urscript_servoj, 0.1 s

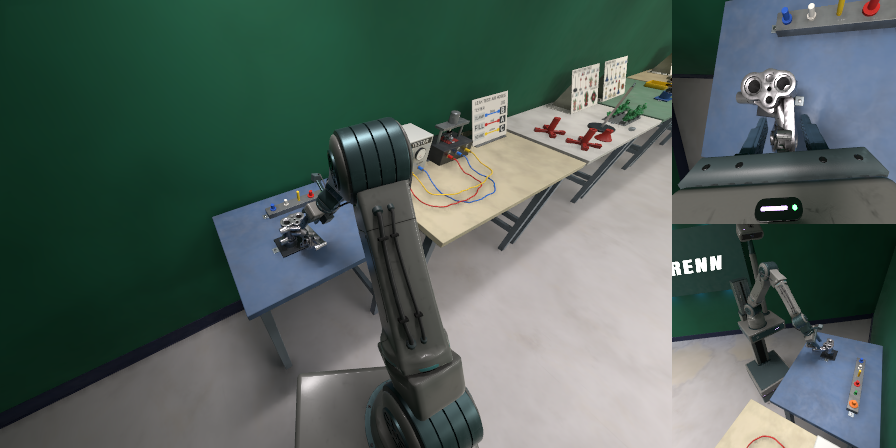R joints -21 35 -14 104 61 37 106, 616 191 933, 26 46 -85, 61 -76 -22, 47. Torso joints 512. Camera 4 144 1526, 71 -5 -70, -7 -100 0
servoj([-0.3650, 0.6060, -0.2486, 1.8095, 1.0645, 0.6443, 1.8584])
rq_move(146)
set_torso([0.512])

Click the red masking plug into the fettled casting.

servoj([-0.3346, 0.6323, -0.2394, 1.7314, 1.0931, 0.6303, 1.8318])
rq_move(177)
